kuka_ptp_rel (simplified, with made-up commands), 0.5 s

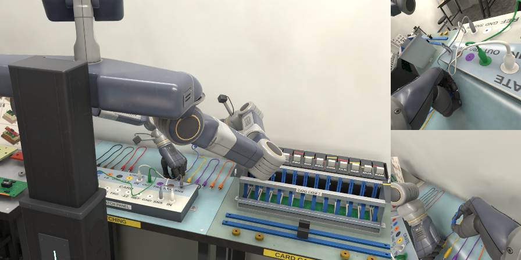R joints 45 60 -72 66 103 -68 2, 545 -117 126, -43 64 -64, 89 43 -16, 0, tips 12 37 124, 16 56 125, 7 45 63, -10 43 56, -22 42 51. L joints 11 70 -102 62 117 -59 -81, 439 -51 -2, 0 0 -100, 47 88 -1, 0, tips 18 -37 107, 19 -53 108, 6 -43 73, -10 -41 66, -22 -39 59. Torso joints 559. Base. Camera -829 -551 787, 88 28 -39, 31 -95 1

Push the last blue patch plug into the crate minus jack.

L: PTP_REL {A1 -0.17, A2 -0.32, A3 0.06, A4 -0.44, A5 -0.08, A6 0.02, A7 -0.29}
L: SET_thumb({thumb_x -0.1, thumb_y -4.1, thumb_z -2.3})
L: SET_index({index_x 1.2, index_y 3.6, index_z -1.4})
L: SET_middle({middle_x 0.1, middle_y -0.3, middle_z -2.8})
L: SET_ring({ring_x 0.0, ring_y 0.0, ring_z -2.1})
L: SET_little({little_x 0.9, little_y -0.1, little_z -1.4})
